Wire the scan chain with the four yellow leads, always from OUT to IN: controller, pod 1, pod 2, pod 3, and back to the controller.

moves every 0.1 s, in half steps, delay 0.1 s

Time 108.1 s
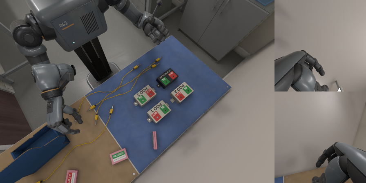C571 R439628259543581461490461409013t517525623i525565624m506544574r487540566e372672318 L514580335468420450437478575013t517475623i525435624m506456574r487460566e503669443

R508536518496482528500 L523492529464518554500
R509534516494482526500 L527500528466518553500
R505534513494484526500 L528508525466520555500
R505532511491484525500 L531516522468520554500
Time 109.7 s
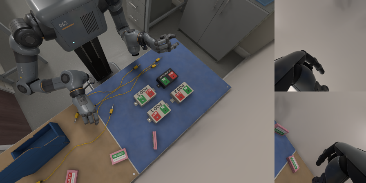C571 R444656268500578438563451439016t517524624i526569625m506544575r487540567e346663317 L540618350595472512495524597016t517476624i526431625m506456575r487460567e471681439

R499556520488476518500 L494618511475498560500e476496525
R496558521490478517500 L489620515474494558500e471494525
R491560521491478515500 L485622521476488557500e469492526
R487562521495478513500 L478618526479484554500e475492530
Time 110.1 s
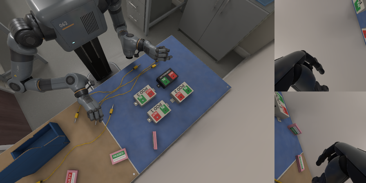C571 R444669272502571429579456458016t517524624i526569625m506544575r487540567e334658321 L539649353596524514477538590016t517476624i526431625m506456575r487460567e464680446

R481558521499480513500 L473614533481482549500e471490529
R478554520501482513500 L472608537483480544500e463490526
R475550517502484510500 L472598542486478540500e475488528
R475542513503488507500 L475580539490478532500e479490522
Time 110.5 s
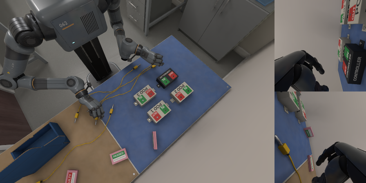C571 R441680276505570429588463470016t517524624i526569625m506544575r487540567e328654323 L533671360581555520455538581016t517476624i526431625m506456575r487460567e459678451

R480532508503490507500 L480562534495482524500
R483522505502492506500 L485546528496486517500
R486514502502496504500 L491528519498490510500e496494510
L495512509e508498508
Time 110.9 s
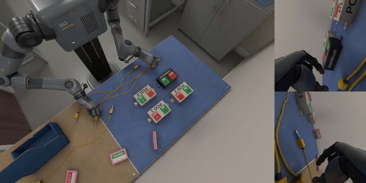C571 R436687278507571430592468476016t517524624i526569625m506544575r487540567e323649325 L528686367566570526438532571016t517476624i526431625m506456575r487460567e453676455

R500502500 Le505500502
hold
hold
R496506502 L498506496
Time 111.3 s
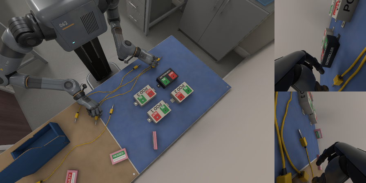C571 R436688279507572431592469477016t517524624i526569625m506544575r487540567e322648325 L527688368565571527436531570016t517476624i526431625m506456575r487460567e454675456

R494512502 L497514493
R493520503 L496522491
R494524502 L497526493
R496524502 L498526494
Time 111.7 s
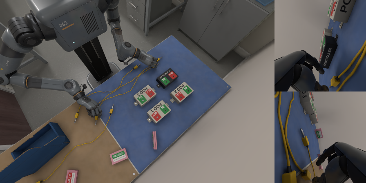C571 R435690279507572431592469476016t517524624i526569625m506544575r487540567e322649326 L527691367565571527436531570016t517476624i526431625m506456575r487460567e455676456

R498522501 L498524496
R498516501 L499518498
R498512501 L500512500
hold
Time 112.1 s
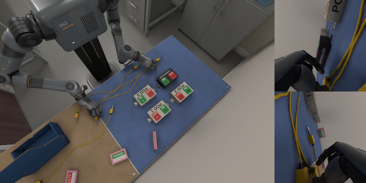C571 R434695279507572430592469476016t517524624i526569625m506544575r487540567e322651329 L526696366565571527436531570016t517476624i526431625m506456575r487460567e455676456

hold
Lt501501500
Rt501499500
Rt501504500i500496500 L501504502t501497500i500504500
R503502501t501506500i500494500 L503506501t501495500i500506500
R503506503i500494500 L505510502i500506500
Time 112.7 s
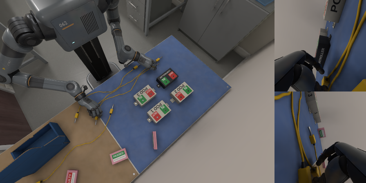C571 R434696279507572431592469477015t516525624i525568625m506544575r487540567e322651329 L526696366565571527436531570014t516475623i525432625m506456575r487460567e454676456

Rt500505500i499494500 L508510503t501495500i499506500
R503506501t501505500i500495500 L510512502t502498500i500502500
Rt501503500i500498500 Lt502491498i499508497m500500499r500500499
Rt502506498i500493497m500500499r500500499 Lt502499500i500503500m500501500r500499500
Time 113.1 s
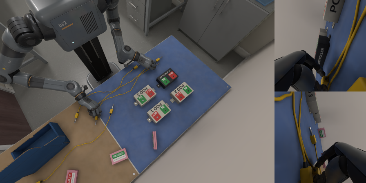C571 R434696280507571430592468477005t515531624i525561625m506544575r487540567e322651329 L526697366564571527436531570009t515473624i525439625m506456575r487460567e454676456

Rt503511496i499487495m500500497r500500497 L510510502498500501500t502490498i499509497m500500499r500500499
Rt503513496i499486495 Lt504480494i499516493m500500497r500500497
R504498500t503518494i498482493m500500497r500500497 L512506502500500500500t505472491i498522489m500500497
R504492500t504523492i498478490m500500497r500500497 L512500502t505473491m500500497r500500497
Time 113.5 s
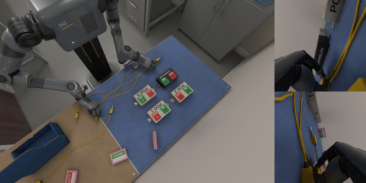C571 R434696280507572431592468476002t515533623i525558624m506544572r487540564e322651329 L526697367564572527435531570003t514471623i524446623m506456572r487460564e454676455

R504478498t504520492i498481491m500500497r500500497e496484486 L509482501m500500497r500500497
R502462499t504513496i499488495m500500497r500500497 L503460501t506475491i498521490m500500497
R498452501t505509498i499491497m500500497r500500497 L498448501m500500497r500500497
R498452501m500500497 L498450501m500500497
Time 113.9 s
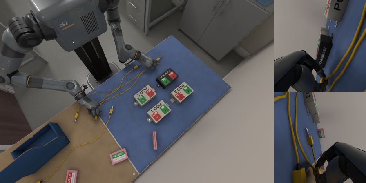C571 R434692280507572431592469477001t513534623i524558624m506544569r487540561e322649327 L527693367564572528435531570001t512468623i524445624m506456569r487460561e454676455

R500470500m500500497r500501498 L500470500m500500497r500499497
R502488499m500500497r500501498
Lm500500497r500499498
L500498500
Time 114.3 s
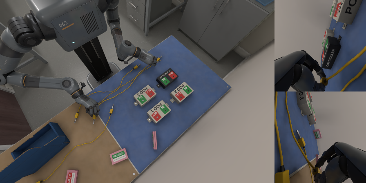C571 R434686280507572431592469477002t516533623i525558625m506544565r487541558e321646325 L527687367564572527435531570001t511468622i524445624m506456566r487459558e454676454

R502498499502500499500i499490496m500501499r500501499 Le507502501
R513484499509502496500 L502490499497500508500i498522489m500499499r500499499e522504500
R525470498517506495500 L506480498492498516500e530506494
R547464498525510492500 L514472496489498526500e523510477
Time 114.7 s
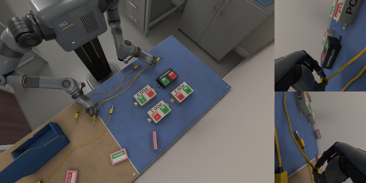C571 R435684280507574433591468475002t516533623i524558625m506545563r486542556e321646324 L527686367563573527435530569001t511468622i524445624m506456563r487458557e456677454

R565464499532510489500 L521470493487498531500e527516465
R578468500534510488500t502511497 L523468488485498532500e538516456
R587470501535510490500t503513495i499488495 L526468485485498532500e541516446
R591472501535510490500t503516495i499486494 L531470485486498534500e545514442
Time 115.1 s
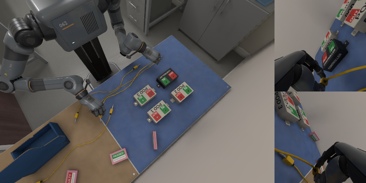C571 R448678280509586449587469462002t515533623i524558625m506545563r486542556e333652315 L530680365545587520428522566001t511468622i524445624m506455563r486457556e463679448

R590476502534510488500t504518494i499483493 L533474484486498534500e552510444
R590478502534510488500t504520493i498481492 L534474482485498532500e551506440
R590480502534510488500t505522492i498479490 L534478482485496532500e551500444
R591482499534512488500t506523491i498478489 L535480481486496534500e555494449
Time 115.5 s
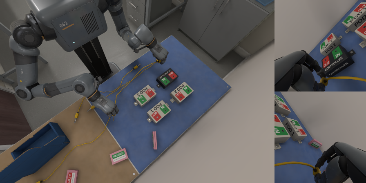C571 R467673281512595472581474448001t514534623i524558624m506545563r486542556e355659307 L536675361522597510423511563001t511468622i524445624m506455563r486457556e473682435

R591486499534512488500 L537482480484498535500e550492449
R591488501534510488500 L537484480483498533500e548490454
R590488502534510488500 L535486479485498532500e550486464
R589490500534510488500 L537486480485498532500e546484459
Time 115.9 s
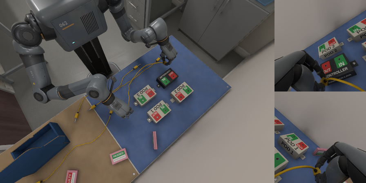C571 R490670282520598499574485435001t513534622i524557624m506545563r486542556e381661304 L544671356493600498421496561001t511468622i524445624m506455563r486457556e487679422

R589492500534512488500 L537488480485498532500
R590494502534512488500 L537492478485498532500
R590498502533512486500 L538496478485498532500
R589500500533512486500 L539498479485498532500
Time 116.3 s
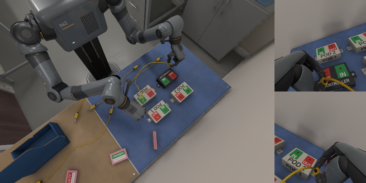C571 R507668283527594520568496427000t513534622i524557624m506545563r486542556e395659305 L550668351472595489422484561001t511468622i524445624m506455563r486457556e493677414

R587502501532512489500t508523491 L537502478485498532500
R585506502532512489500e558464500 L535508479485498532500e531480481
R581512501531512487500e545456488 L531514481485496532500e532482500
R566514498530510488500e536460492 L525516487486496530500e528486510
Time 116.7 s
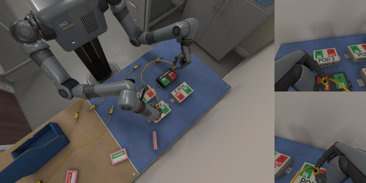C571 R527668284537584540562510422000t513534622i524557624m506545563r486542556e410654308 L557669346450584479427472563001t511468622i524445624m506455563r486457556e499672407

R552518496528510489500e531470496 L517520493487498525500e519492516
R533520497520508492500e519482499 L509518496490498517500e512496519
R518520497511506495500e509492501 L504514498494498511500e506500515
R505514496505504496500t509520493i499481491r500501500e502498499 L500506500e503500507
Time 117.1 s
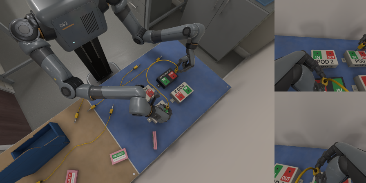C571 R539672285545572553559521422001t513534622i524557624m506545563r486542556e417646306 L561672344435570471432464564001t511468622i524445624m506455563r486457556e504670410

Rt508513496i499488495
Rt507509498i499491497 L498500501500500500500
hold
R500500500t504510497
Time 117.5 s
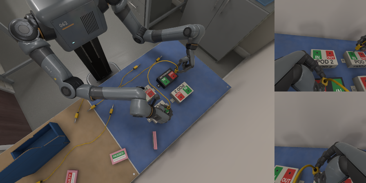C571 R540673284547570554558522421002t516533623i525559625m506545563r486543556e417646306 L561673344434569470433464565001t511468622i524445624m506455563r486457556e504670411

hold
hold
hold
hold
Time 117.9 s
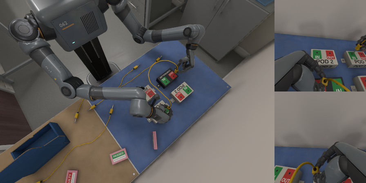C571 R540674284547570554558522421003t518533623i525559625m506545563r486543556e417646306 L561673344434568470433463565001t511468622i524445624m506455563r486457556e504670411

R498508494496500495500t501510497i499489496 L500512496498500501500
R494516492492500490500e480512493 L500522489
R493518494e481506491 L499522492498500501500
R497514499e491500493 L498516496
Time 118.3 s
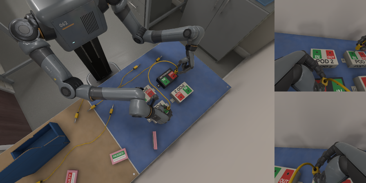C571 R539675283549570552558518421002t517533623i525559625m506545563r486543556e415648306 L561676343433568469433464565001t511468622i524445624m506455563r486457556e504670411

R500514500e497498497 L500516500
R501516502 L501516502
R500512500 L501510502t510476492
L500504500
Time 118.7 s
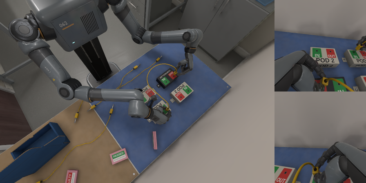C571 R539678283550570552558517421002t516533623i525559625m506545563r486543556e414648305 L561679343433568469433464565000t510467622i524446624m506455563r486457556e503671411

hold
hold
L500500500
hold
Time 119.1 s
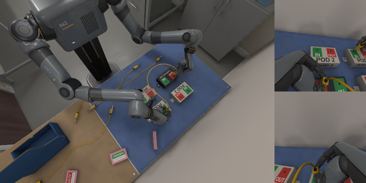C571 R539679283550570552558517421002t516533623i525559625m506545563r486543556e414648305 L561680343433568469433464565000t510467622i524446624m506455563r486457556e502671411

hold
Lt511477491
hold
hold
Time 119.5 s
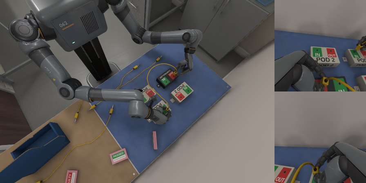C571 R539679283550570552558517421002t516533623i525559625m506545563r486543556e414648305 L561680343433568469433464565000t510467622i524446624m506455563r486457556e502671411

hold
hold
hold
R499506503 L500508500
R499512503 L498516501
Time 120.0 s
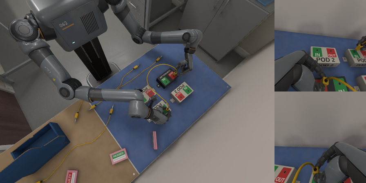C571 R539679283550570552558517421002t516533623i525559625m506545563r486543556e414648305 L561680343433568469433464565000t511467622i524445624m506455563r486457556e502671411

R501512502 L498514501
R501510502t501511497i499488496 L500510500
R501512502t501514495i499486494 L499512498
R502514499t502516494i499484493 L499514498
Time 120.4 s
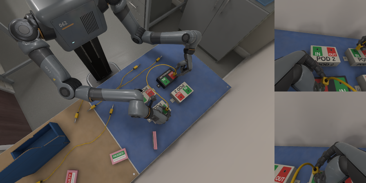C571 R539680284550569552559516421002t516533623i525559625m506545563r486543556e414648306 L561682343433568469433464565001t511467622i524446624m506455563r486457556e502672412

R502514499t503519494i499482492 L499516498
R500514500t503521492i498480491 L497514499
R500514500t504524491i498478489 L497514499
R500516500 L497516499
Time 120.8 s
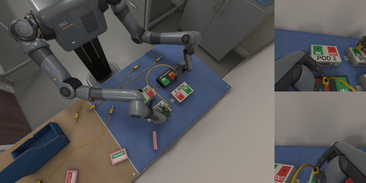C571 R539682284550569552559517421001t515533623i524558624m506545563r486543556e414649306 L561683343434568469433464565001t511468622i524446624m506455563r486457556e501672412

R499522498 L497522499
R499528498 L498528501
R498536501 L496530502
R494544502499500503500 L494534502t507476492
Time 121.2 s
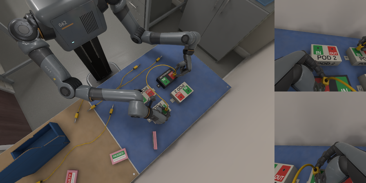C571 R539683284551569552559516421001t515534622i524558624m506545563r486543556e414649307 L561684343434568468433465565001t512468622i524446624m506455563r486457556e501672412

R493546503 L494530502
R493540503t503521492 L494524502
R493534503
hold
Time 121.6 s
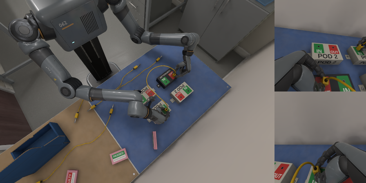C571 R539686284552569551559514420000t516536622i525560625m506545563r486543556e413651307 L561687343434568468433465565001t511467622i524445624m506455563r486457556e500673413

hold
hold
hold
hold
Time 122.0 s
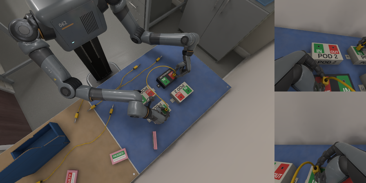C571 R539686284552568551559514420000t516536622i525560625m506545563r486543556e413651307 L561687343434568468433465565001t511467622i524445624m506455563r486457556e500673413

hold
hold
R498512496 L497506499
R502494495 L501496497
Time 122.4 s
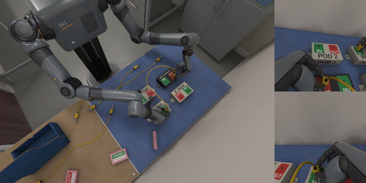C571 R539686284552568551559514420000t516536622i525560625m506545563r486543556e413651307 L561687343434568468432465565001t511467622i524445624m506455563r486457556e500673413

R502492495 L501494497
Rt505522491
R499494498
Lt510477492i498522488
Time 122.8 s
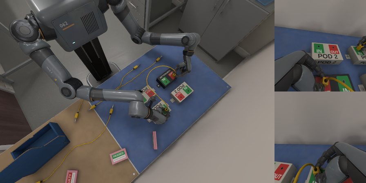C571 R539685284550570551559517421001t514535622i525559624m506545563r486543556e414650307 L561686343433568469433464565000t510467622i524445624m506455563r486457556e501672412

R499496498t504517494i498482493 L500498500t508483495i499517492
R499504498t501506498i499494498 L500502500t503494499i500506498
R499510498t500499500i500501500 L500506500t500501500i500499500
R499508498t500499500i500501500 L500504500i500499500
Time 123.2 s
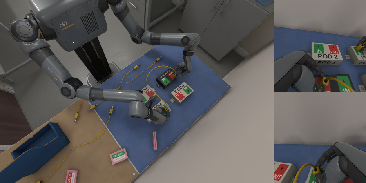C571 R539685284550570551559516421003t515533622i525560625m506545563r486543556e414650307 L561686343433568469433464565002t510469623i524444624m506455563r486457556e501672412

R497498497t500499500i500502500 L500498500502500499500t500501500i500498500
R487476495494502507500t500498500i500502500 L503486501506498493500t500502500i500498500
R473456492486504514500t500495500i500506500m500499502r500499502 L504472505511498485500t502505500i501493500m500500502r500501502
R448448494481504521500t501493501i501508500m500499506r500499505 L502460510516496476500t505509500i501489500m500500506r500501505
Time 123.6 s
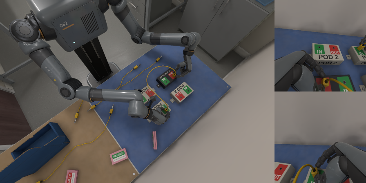C571 R537682283548573549557516419006t515531623i525563625m506545563r486543556e413650306 L562685343436571470431465564006t510471623i524442624m506455563r486457556e501672413

R424452499476506525500t502494501i501506500r500499505 L501456517520496470500t506506501r500502506
R406464504474506526500m500500506r500499505e439498467 L493458525521496467500t504502501m500500506r500502506
R399472507472506527500t501498500m500500506r500499505e435496468 L486464534521496467500m500500505r500501505
R394482511473506529500m500500505r500499504 L477472538521496467500t501499500m500501505r500500504
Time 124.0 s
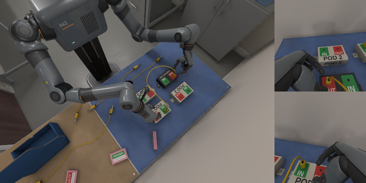C571 R520674282536588532551510414015t516525624i526569625m506544571r487541563e403649300 L562676348455587480422473557017t516477623i525432624m506455570r487460563e502672416

R393488514475506528500r500499503 L471480540522496469500
R391494515475506530500 L467488542522496469500
R394500516474506530500 L464496539522494469500m500500501
R394502516473506529500 L461502538521494467500
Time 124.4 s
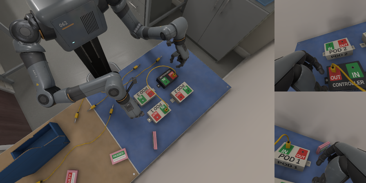C571 R496671284519598512545502411016t517524623i526569625m506544574r487540566e390649296 L557673357478597494415484550016t516476623i525432624m506456574r487460566e499674425

R395506518475506528500e447492487 L461506538521496467500
R393510518475506530500e450488488 L461510536522496469500
R393512518474506530500 L463514535522496469500
R395516519474506530500 L462518533522496469500
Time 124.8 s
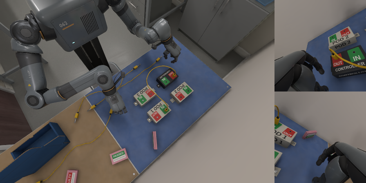C571 R473672287500600491541492409016t517524623i526569625m506544574r487540566e378648294 L549674366502600509411498545016t516476623i525432624m506456575r487460566e493676437

R398518520475506530500 L463520531522496469500
R418516517479506524500 L471518523516496476500
R437516511483504518500 L479516517512498482500
R452514509487504516500e482484492 L485516515511498485500
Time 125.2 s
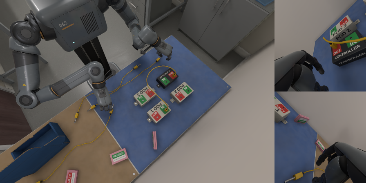C571 R453675290482595475539484410016t517524623i526569625m506544574r487540566e369647294 L543678372522595522410510543016t516476623i525432624m506456575r487460567e489674448

R455514512487502516500e499418457 L485516515511496485500
R452516514485502517500e524354434 L482518514513496484500
R444520510485506517500e545336442 L481520512514498481500
R441522509485506517500e565348464 L482522514513498479500
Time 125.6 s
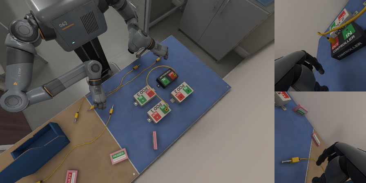C571 R442679292471589465540478411016t517524623i526569625m506544574r487540566e369631286 L539681375533589531411518542016t516476623i525432624m506456575r487460567e487673453

R444524510484506519500e593366485 L484526513515496479500e496496512
R446528510481508521500e616390502 L485528511517496478500e505496507
R457530505483506518500e603432514 L490526506514496481500
R473528503488504514500e576474516 L494520502509498485500
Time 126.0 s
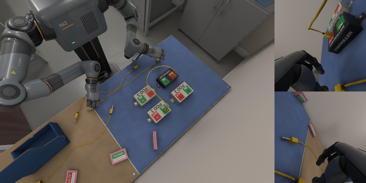C571 R429684294458579455539471413016t517524623i526569625m506544574r487540566e387603282 L536686378546579542414527543016t516476623i525432624m506456575r487460567e487671457

R488518503e541496511 L497512499
R496506502499502503500e518500506
hold
hold
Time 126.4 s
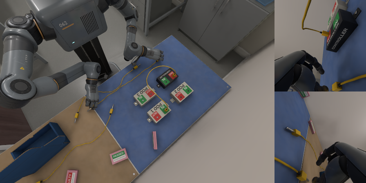C571 R427687294454575453539470413016t517524623i526569625m506544574r487540566e397600284 L536688378549575544415530543016t516476623i525432624m506456575r487460567e488671457

hold
hold
R498510501 L497506503
R499518503 L497514508500502500500
R499526503 L497524508500506500500
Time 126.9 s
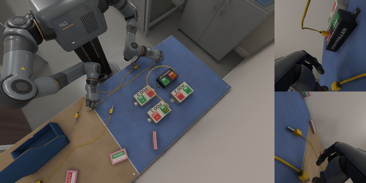C571 R427688295454575453539470413016t517524623i526569625m506544574r487540566e397600284 L536689379549575544415530543016t516476623i525432624m506456575r487460567e488671457

R501530502500498500500 L499528507500506500500
R501528502 L498526505500506500500
R501524502 L499522503500506500500
R498520501 L501518502
